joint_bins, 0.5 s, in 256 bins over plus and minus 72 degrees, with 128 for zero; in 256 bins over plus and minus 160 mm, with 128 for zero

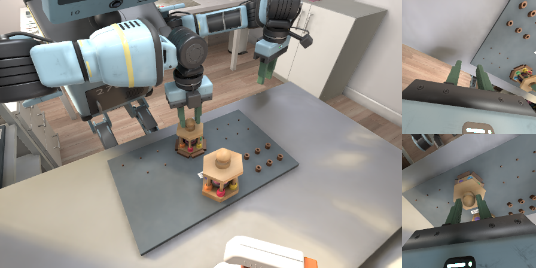R joints 150 4 -98 88 -65 85 98, 466 54 120, 0 0 -100, 30 95 0, 33. L joints 142 60 -82 104 104 -110 55, 487 334 167, -1 0 -100, 14 -99 0, 35. Torso joints 270. Base. Camera 850 -210 531, -56 44 -71, 62 79 1

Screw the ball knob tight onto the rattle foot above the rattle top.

132 128 131 124 132 133 126 76 128 128 128 128 128 128 128 81 128 128 128 128
